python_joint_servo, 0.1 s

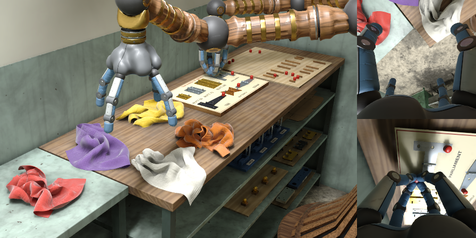R joints 34 74 -89 90 74 -91 -78, 733 -131 45, 0 0 -100, -68 73 0, 7, tips 0 -13 177, 13 0 178, 0 13 178, -13 0 178. L joints 19 78 61 80 -71 -116 -2, 520 800 258, 0 0 -100, 0 -100 0, 195, tips 0 110 179, 110 0 179, 0 -110 179, -110 0 179. Torso joints 276. Base. Camera -95 1694 746, 43 -79 -43, -87 -49 2
right.servo_j([0.598, 1.300, -1.552, 1.570, 1.297, -1.585, -1.354])
right.gripper.move(0.007)
right.move_thumb(0.000, -0.013, 0.177)
right.move_index(0.013, 0.000, 0.178)
right.move_middle(0.000, 0.013, 0.178)
right.move_ring(-0.013, 0.000, 0.178)
left.servo_j([0.333, 1.358, 1.064, 1.398, -1.240, -2.017, -0.028])
left.gripper.move(0.195)
left.move_thumb(0.000, 0.110, 0.179)
left.move_index(0.110, 0.000, 0.179)
left.move_middle(0.000, -0.110, 0.179)
left.move_ring(-0.110, 0.000, 0.179)
torso.move(0.276)
base.move(0.000, 0.000, 0.000)

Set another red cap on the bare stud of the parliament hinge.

right.servo_j([0.598, 1.293, -1.557, 1.567, 1.289, -1.579, -1.355])
right.gripper.move(0.000)
right.move_thumb(0.000, 0.003, 0.167)
right.move_index(-0.012, 0.001, 0.161)
right.move_middle(-0.002, -0.012, 0.161)
right.move_ring(0.013, -0.002, 0.160)
